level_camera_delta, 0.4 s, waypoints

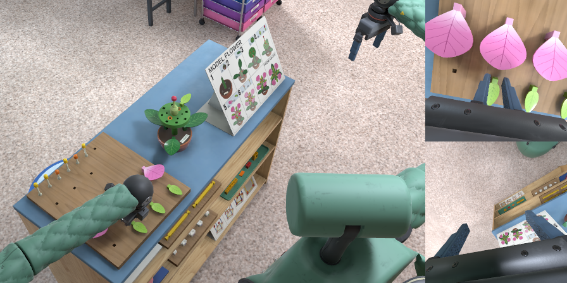R 536 864 1117, 0 100 0, -80 0 -60, 110. L -192 1233 691, -18 98 13, 58 0 81, 24. Camera 1293, 4 77 64, 100 -5 0

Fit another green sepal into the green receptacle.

R500500500 L499524500
